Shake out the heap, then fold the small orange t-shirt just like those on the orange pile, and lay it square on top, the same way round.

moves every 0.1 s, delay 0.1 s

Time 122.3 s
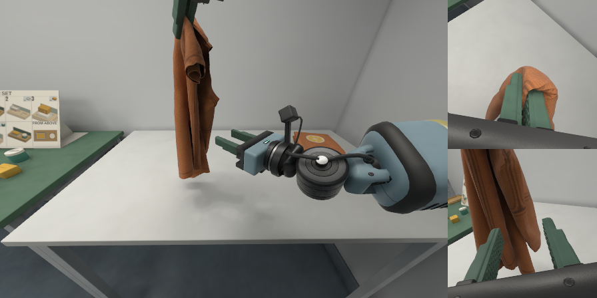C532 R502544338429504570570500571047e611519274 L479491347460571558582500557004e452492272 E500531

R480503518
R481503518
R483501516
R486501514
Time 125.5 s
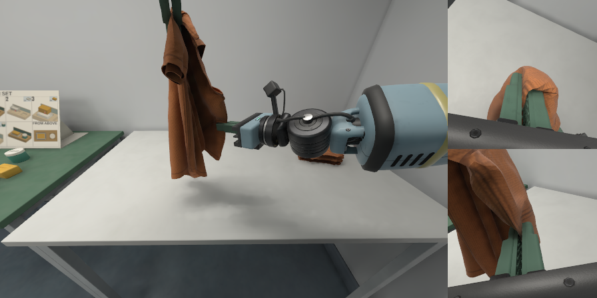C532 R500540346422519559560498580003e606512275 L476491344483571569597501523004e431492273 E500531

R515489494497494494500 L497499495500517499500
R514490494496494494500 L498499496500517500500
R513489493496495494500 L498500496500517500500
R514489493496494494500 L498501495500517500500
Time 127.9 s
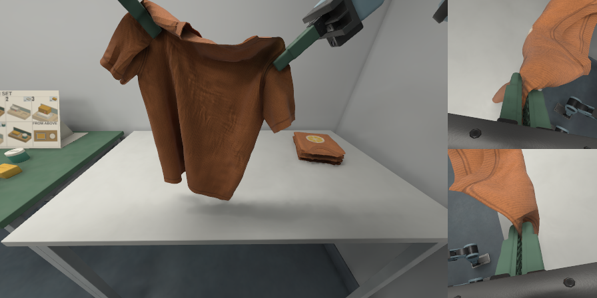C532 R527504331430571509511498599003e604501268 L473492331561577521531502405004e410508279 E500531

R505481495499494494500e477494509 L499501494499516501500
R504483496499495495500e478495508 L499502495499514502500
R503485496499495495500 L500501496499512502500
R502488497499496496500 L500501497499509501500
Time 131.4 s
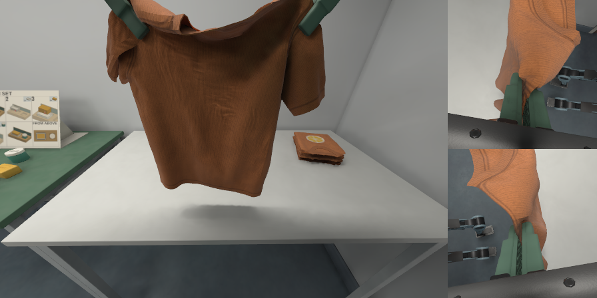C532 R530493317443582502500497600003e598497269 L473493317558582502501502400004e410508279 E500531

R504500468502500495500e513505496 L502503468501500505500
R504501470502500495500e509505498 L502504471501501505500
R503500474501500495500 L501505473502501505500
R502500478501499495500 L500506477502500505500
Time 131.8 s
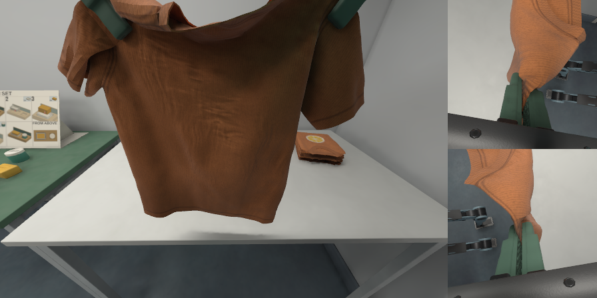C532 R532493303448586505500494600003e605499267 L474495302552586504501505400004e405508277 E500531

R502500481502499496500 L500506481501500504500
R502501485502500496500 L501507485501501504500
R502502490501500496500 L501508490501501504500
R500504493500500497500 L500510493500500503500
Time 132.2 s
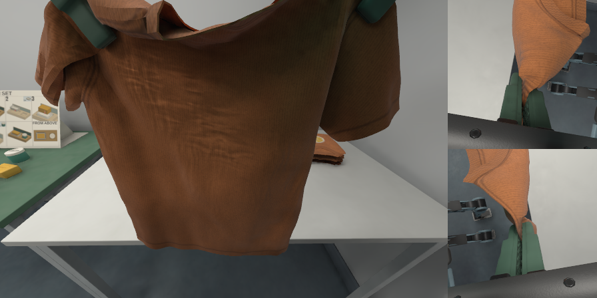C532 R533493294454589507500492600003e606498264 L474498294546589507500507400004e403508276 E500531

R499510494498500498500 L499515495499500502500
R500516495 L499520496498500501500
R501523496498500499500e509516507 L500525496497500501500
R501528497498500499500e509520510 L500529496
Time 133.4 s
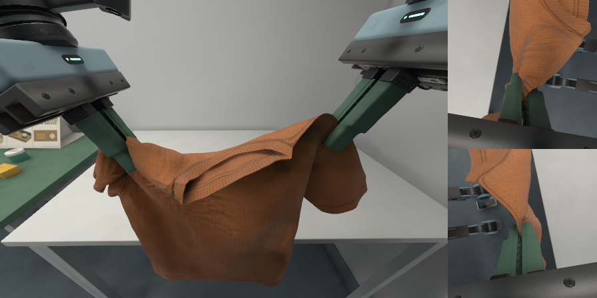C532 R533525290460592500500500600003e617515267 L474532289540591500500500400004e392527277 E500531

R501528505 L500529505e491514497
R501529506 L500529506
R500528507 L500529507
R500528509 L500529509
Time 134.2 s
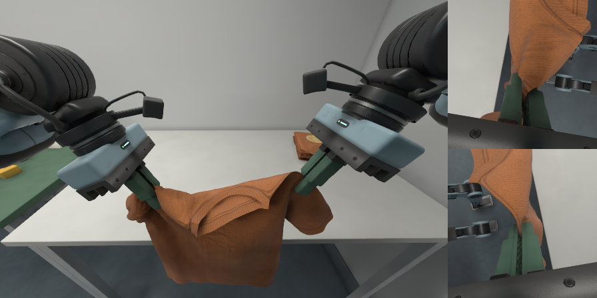C532 R533549295460591499499500600003e622526268 L474557295540592500500500400004e387541276 E500531

R500522512 L500520511499500500500
R500521514499500500500 L500518512
R500521517498500500500 L500517512498500500500
R500520518497500500500 L500517513498500500500
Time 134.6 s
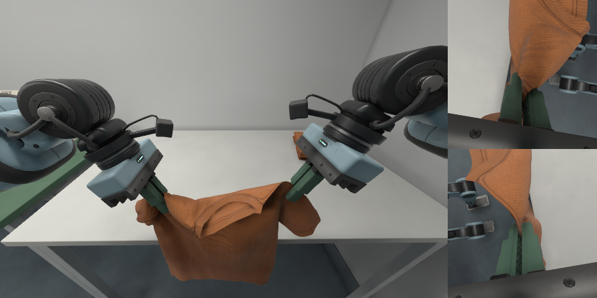C532 R533559301460591499499501600003e622532270 L474566299540591499500499400004e386546276 E500531

R500519521 L500516515498500500500
R500518523498500500500 L500516516498500500500
R500517524498500500500 L500514517498500500500
R500517525498500500500 L499513518498500500500
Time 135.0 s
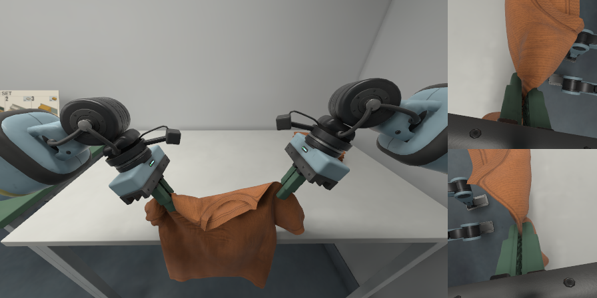C532 R533568309460591495499505600003e619536273 L474573306540591496500495400004e388551277 E500531

R500515525498500500500e489504509 L500511519498500500500e507502505
R500513525498500500500 L500510519498500500500e507501505
R500510525498500500500 L500508519498500500500
R500509524498501500500 L500507520498500500500
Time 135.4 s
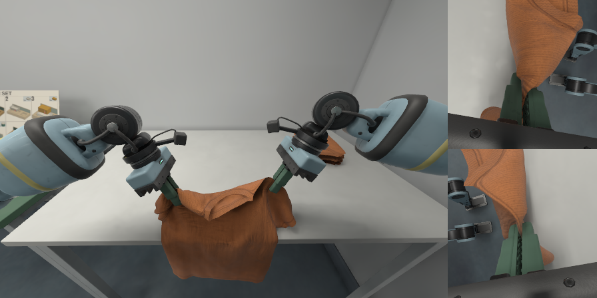C532 R533574320460591492499508600003e615539278 L474578314540591493501492400004e391552279 E500531

R500509525498501500500 L500507521498501500500
R500509525498500500500 L500507522498501500500
R500508526498500500500 L500506524498500500500
R499506526498500500500 L500505525498500500500
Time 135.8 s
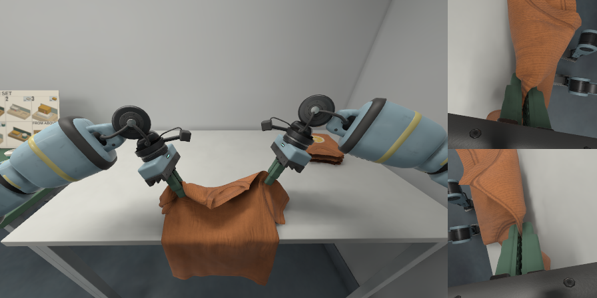C532 R533578331459591489499512599003e608541282 L474581323540591489500488401004e396553282 E500531

R499506527498500500500 L500504526497500500500
R500505527498500500500 L500504526
R500504524498500499500 L500503524498500500500
R500502521 L500501520
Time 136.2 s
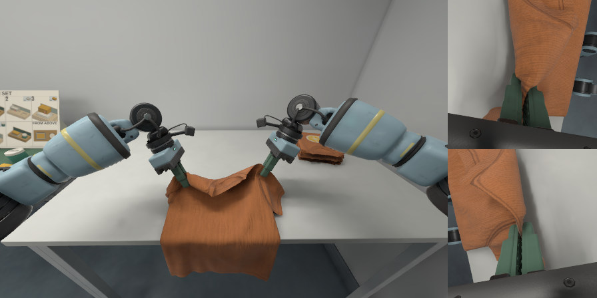C532 R533581343459590486499515599003e598542287 L474583334541590486500484401004e403553286 E500531

R500501516499500500500 L500500516499500500500
R500501511 L500500511
R500500506 L500500506
R500500502
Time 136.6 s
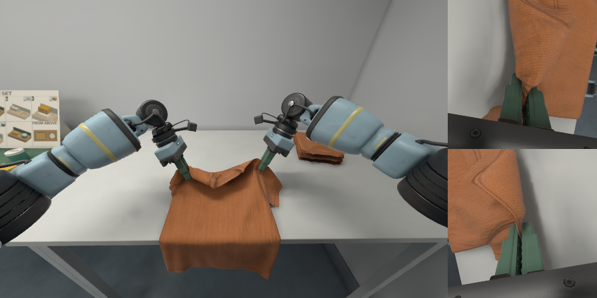C532 R533582350460590484499517599003e590542291 L474584342541590484500483402004e410552289 E500531

hold
hold
hold
L500500500499500500500
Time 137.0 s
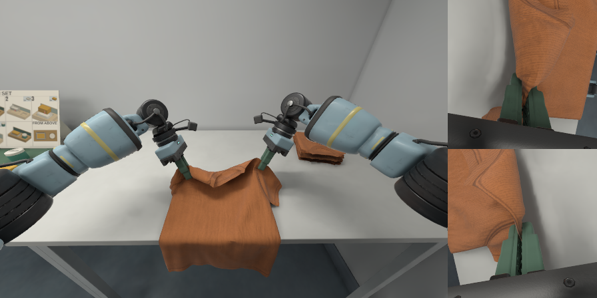C532 R533582351460590484499517599003e589542291 L474583342541590484500483401004e410552289 E500531

B502500500
B511500500
L500501500 B527500501
R500502503499500500500 B542500501
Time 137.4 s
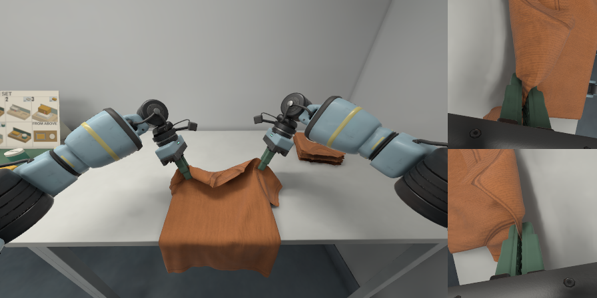C532 R533581351460590485500516599003e589542292 L474583343541590484500483402004e410552291 E500531

B551500502
B554500502
B550500502
B540500501
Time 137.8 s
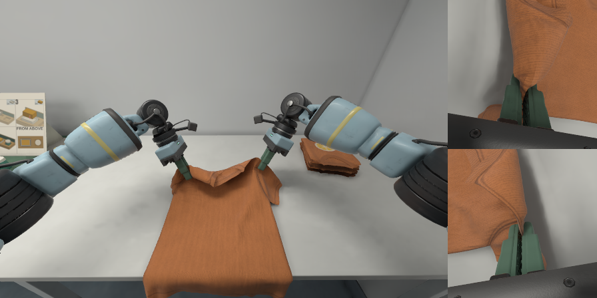C532 R533582350460590484500517598003e589542290 L474584342541590484500482402004e410552289 E500531

B526500500
hold
hold
B500500500
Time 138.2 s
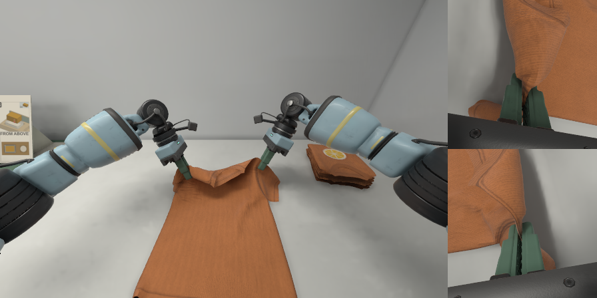C532 R533582350460590484500518598003e589542290 L474584342541590483500482402004e410551288 E500531

hold
E500496
E500490
E500487
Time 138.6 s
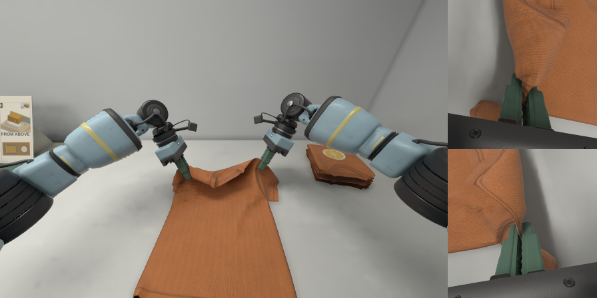C532 R533582350460590484500517598003e589542290 L474584342541590484500482402004e410552289 E500531

hold
hold
hold
hold
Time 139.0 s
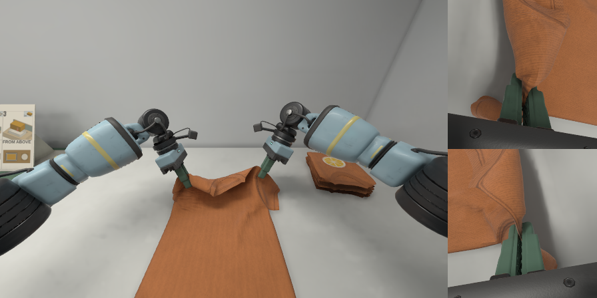C529 R533583350460590484500517599003e589543290 L474585342541590484500482402004e410553289 E500529

hold
hold
hold
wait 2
E500509
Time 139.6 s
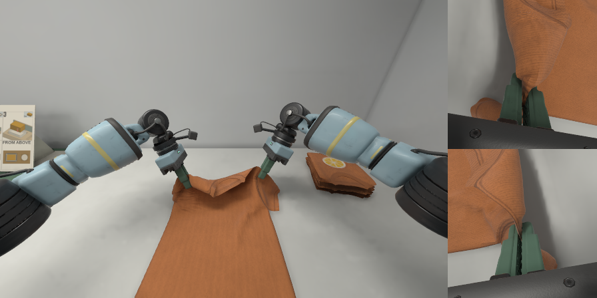C529 R533583350460590484500517599003e589543291 L474585342541590484500482402004e410553289 E500529

E500532
E500564
E500591
E500602
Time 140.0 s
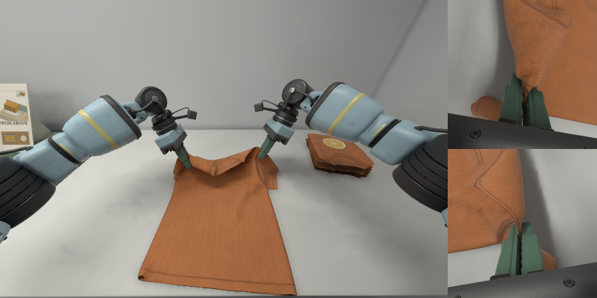C538 R533579351460590484500517599003e589540292 L474581343541590484500482402004e410549290 E500538

E500592
E500563
hold
hold
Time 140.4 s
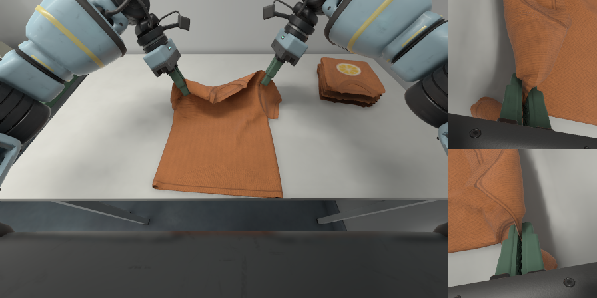C559 R533572356460590484500517599003e589532296 L474574348541590484500482402004e410542295 E500559

hold
hold
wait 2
R501511502497500501500 L501510502498500500500
R502521505495501503500 L501520504497501501500
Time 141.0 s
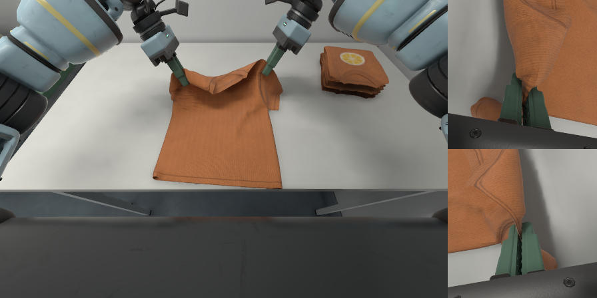C561 R533572356460590484500517599003e589532297 L474574348541590484500482402004e410542295 E500560

R502525506494501504500 L501524505497501501500
R502521505494501503500 L501521504498500501500
R501518504494501503500 L501518503498500501500
R501515503494501503500 L500515503497500501500
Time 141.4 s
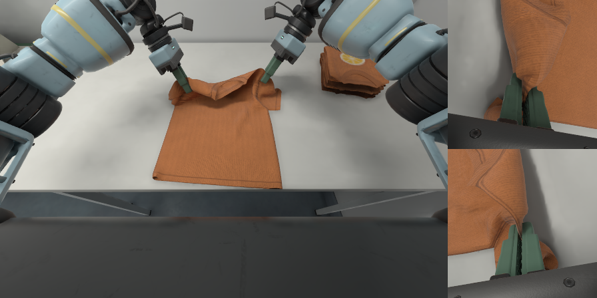C561 R534581358455586477500525597003e584537298 L474582350539590480500478402004e414545296 E500560

R501510502494501503500 L500510502497501501500
R500506501495501503500 L500507500498501501510
R499503500497501502500 L500503500499500501506
hold
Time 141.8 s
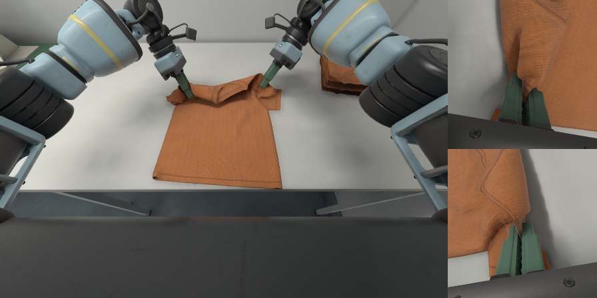C561 R534586360451582471500533594003e575540299 L474587351538589476499475403009e417547297 E500560

hold
L500500500500500500510
hold
hold
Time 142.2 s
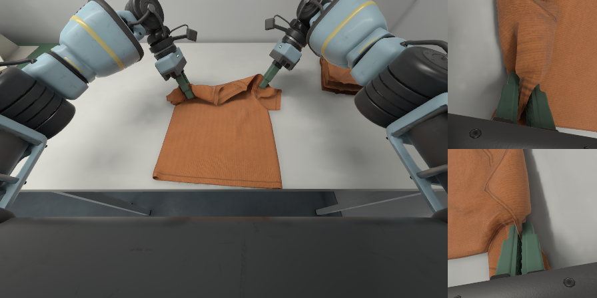C561 R534586359450581471500534594003e574541300 L474588351537590476500474403014e417547297 E500560

hold
L501500500500500500510
hold
L500500500
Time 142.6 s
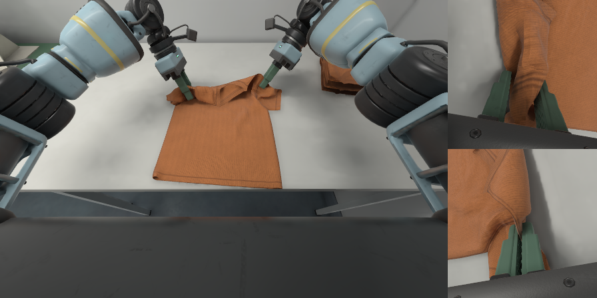C561 R534586360450582471500534594003e575541300 L474588351537590476500474403030e418547297 E500560

L500500503505500501500
L500501507509500502500
L501501510511500502500
L502501513512500502500
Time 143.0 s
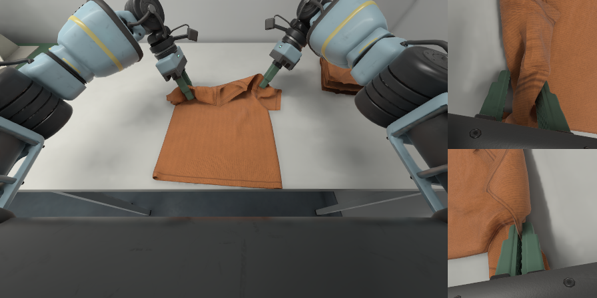C561 R534586360450582471500534594003e575540300 L475588352536592482500481402030e416547297 E500560

L502501515512500503500
L503501516511500503500
L503501517511501502500
L503501517512501502500
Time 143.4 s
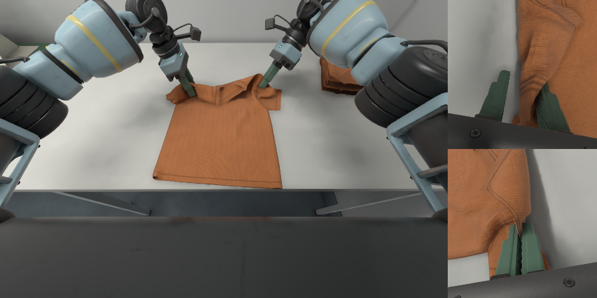C561 R534586360450582471500534594003e575540300 L476588358533595498500498400030e415546297 E500560

L502500517510500501500
L502499517508499500500
L502499518508500500500
L502499519508500500500
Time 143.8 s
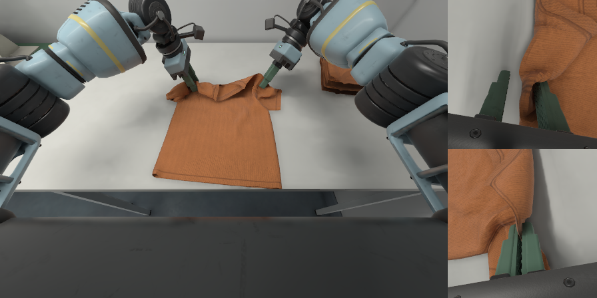C561 R534586360450582471500534594003e575540300 L477588366531594512500513401030e416545297 E500560

L501499519508500500500
L501499517508500500500
L501498513507500500500
L501497510507500500505
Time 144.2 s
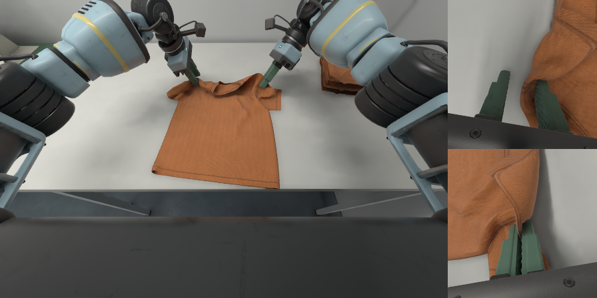C561 R534586360450582471500534594003e575540300 L477588374531592523499525403030e418545298 E500560

L499495506
L497492503502500500505
L495486502
L493481501500500500505
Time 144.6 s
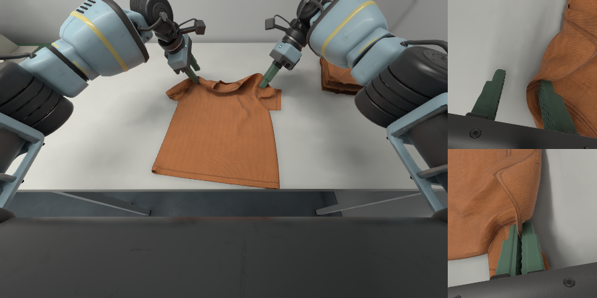C561 R534586360450582471500534594003e575540300 L477586377531590529499531405040e418544298 E500560

L491476500
L490474499500500500505
L488470499
L488471499
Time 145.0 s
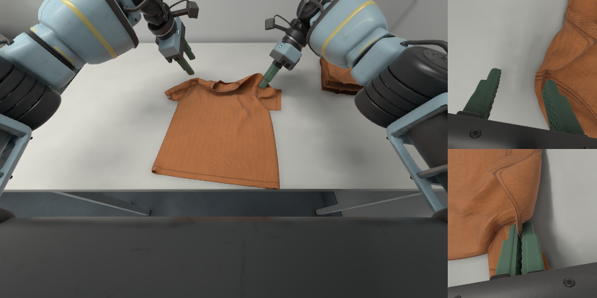C561 R534586360450582471500534594003e575540300 L473576377531590529499531405050e416540297 E500560

L493481499
hold
hold
hold
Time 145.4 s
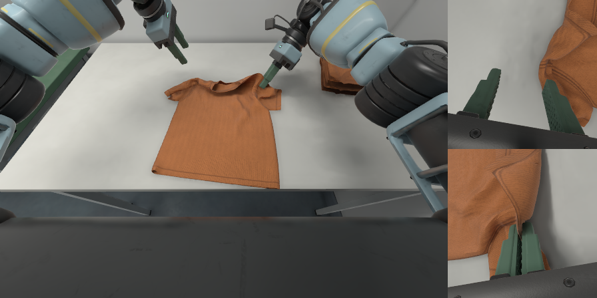C561 R534586360450582471500534594003e575540300 L470568376531590529499531405050e414536297 E500560

L500500500
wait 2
L502502491503502501500
L505503483506504501497
L506504480508505502500
L506505481508506502500
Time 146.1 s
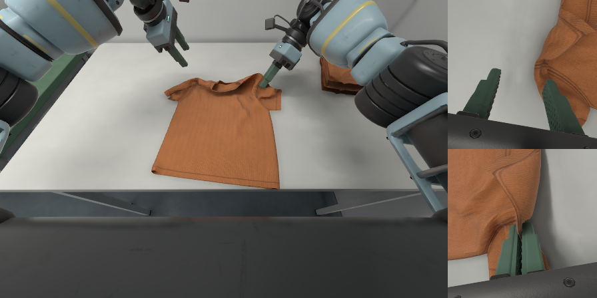C561 R534586360450581471500534594003e574540300 L471568373531589533496536407047e410537295 E500560

L507506482508506501500
L506506484508505501496
L506506486508505502500
L506506487508506502500
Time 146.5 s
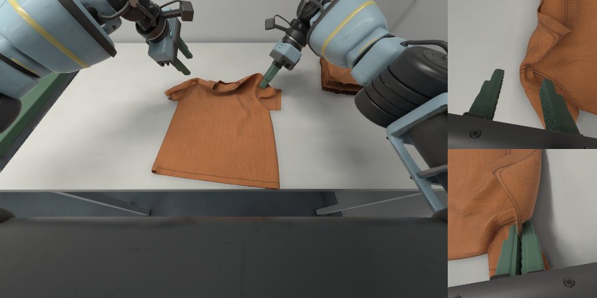C561 R534586360450581471500534594003e575540300 L474570365532585541488547413043e402540292 E500560

L506506489508506502500
L506506490508505501496
L506507492507505501500
L506507494507506502500
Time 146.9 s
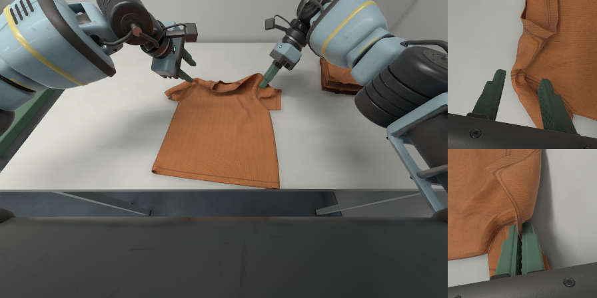C561 R534586360450582471500534594003e575541300 L477573360533580549480557420039e397543289 E500560

L506507495508506502500
L506507496508505502497
L506508497508505502500
L505508498508505502500
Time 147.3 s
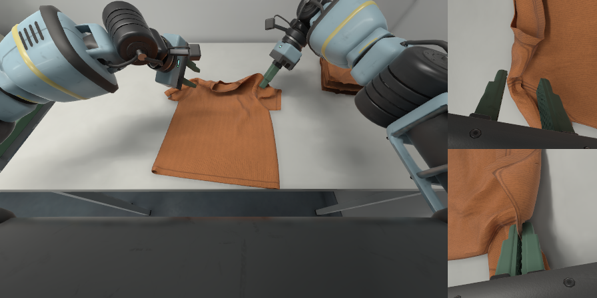C561 R534586360450582471500534594003e575540300 L479576357535575555471565430036e396546288 E500560

L505508499508505501500
L505508500508505501500
L505509502505503501500
L505512504502501501497
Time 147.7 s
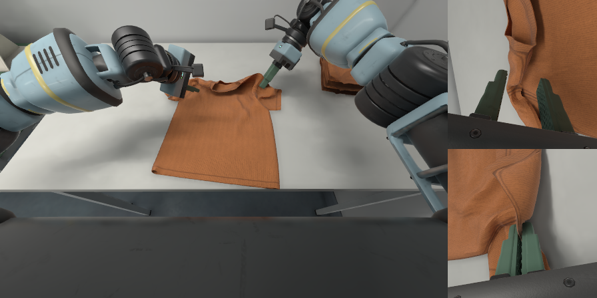C561 R534586360450582471500534594003e575540300 L482579357538569561465572440036e394549287 E500560

L504513506500500500497
L504513507
L504511508
L505508509e507500504
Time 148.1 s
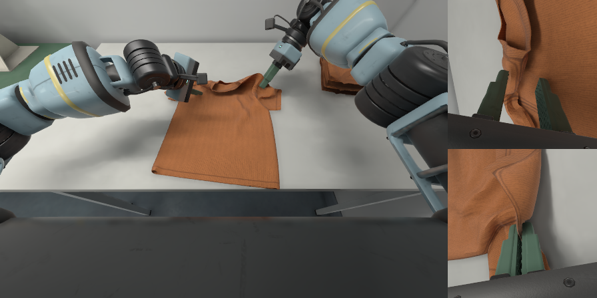C561 R534586360450582471500534594003e575540300 L484585359539568562464573442033e396552287 E500560

L505504509
L505501508
L506501508
L505501510
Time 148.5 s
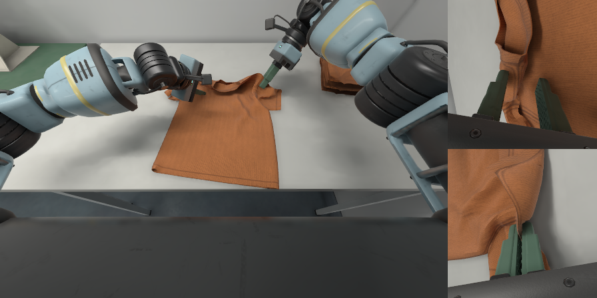C561 R534586360450582471500534594003e574541300 L486587363539568562464573442033e400552289 E500560

L506501510
L506501509
hold
hold
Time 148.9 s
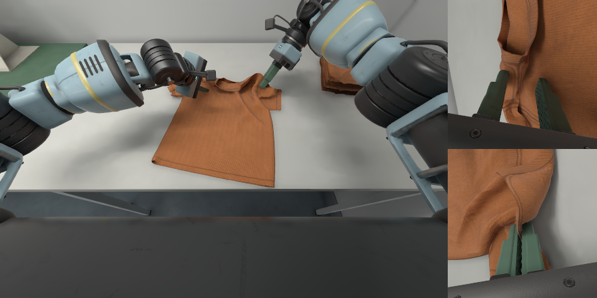C561 R534586360450582471500534594003e574541300 L488587367539568562464573442033e404552291 E500560

hold
L500501501
L500501501500500500503
L500500501497499502500
L500498502494498504504
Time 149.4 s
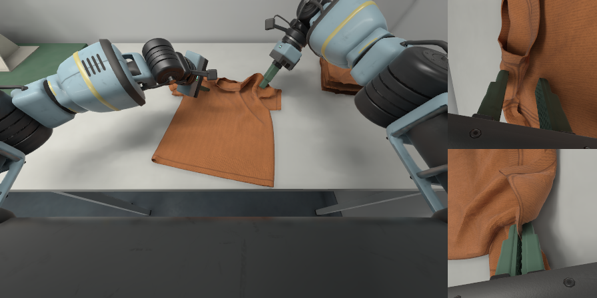C561 R534586360450582471500534594003e574541300 L489587367539568562464573442034e404552292 E500560

L501498503491497505500
L501498503490496505500
L501497502491496505500
L501498502491496505504
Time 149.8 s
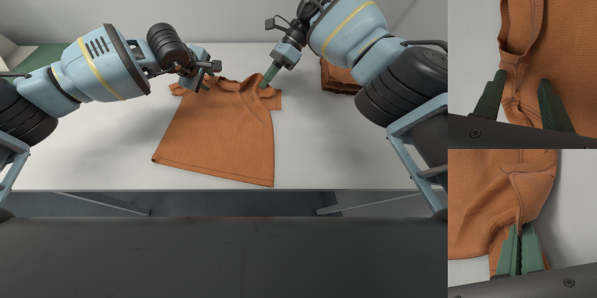C561 R534586360450582471500534594003e574541300 L489587368531578555462563432038e410548294 E500560

L501499502491496505500
L500500502491497506500
L500501502491497505500
L500501502491496504500
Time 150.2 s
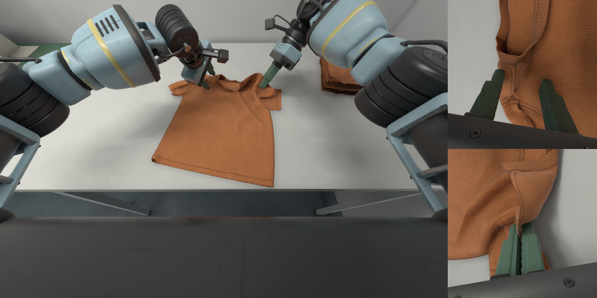C561 R534586360450582471500534594003e574540300 L489587369522587545462550422042e417544297 E500560

L500502502491496504500
L501502502491496503500
L501503502492496503500
L500504502492496503500
